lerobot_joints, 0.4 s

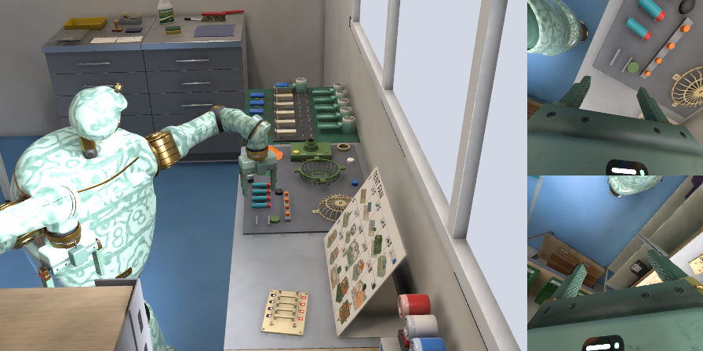R joints 147 61 -103 125 -101 123 -159, 379 -258 277, 0 0 -100, 0 100 0, 110. L joints 127 104 -99 132 143 -131 44, 315 441 149, 1 0 -100, 54 84 0, 83. Torso joints 230. Base. Camera 1338 -746 1113, -56 66 -50, 78 63 -3
{"right_j1.pos": 146.8, "right_j2.pos": 61.0, "right_j3.pos": -103.2, "right_j4.pos": 124.7, "right_j5.pos": -100.8, "right_j6.pos": 122.7, "right_j7.pos": -158.6, "right_grip.pos": 100, "left_j1.pos": 126.8, "left_j2.pos": 104.5, "left_j3.pos": -99.0, "left_j4.pos": 132.5, "left_j5.pos": 143.0, "left_j6.pos": -131.3, "left_j7.pos": 44.2, "left_grip.pos": 75, "t1.pos": 229.5, "forward.pos": 0.0, "left.pos": 0.0, "turn_left.pos": 0.0}

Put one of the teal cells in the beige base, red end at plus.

{"right_j1.pos": 146.7, "right_j2.pos": 60.8, "right_j3.pos": -103.4, "right_j4.pos": 124.5, "right_j5.pos": -100.9, "right_j6.pos": 122.9, "right_j7.pos": -158.8, "right_grip.pos": 100, "left_j1.pos": 133.8, "left_j2.pos": 121.5, "left_j3.pos": -110.0, "left_j4.pos": 130.0, "left_j5.pos": 131.5, "left_j6.pos": -133.9, "left_j7.pos": 14.1, "left_grip.pos": 75, "t1.pos": 230.1, "forward.pos": 0.0, "left.pos": 0.0, "turn_left.pos": 0.0}
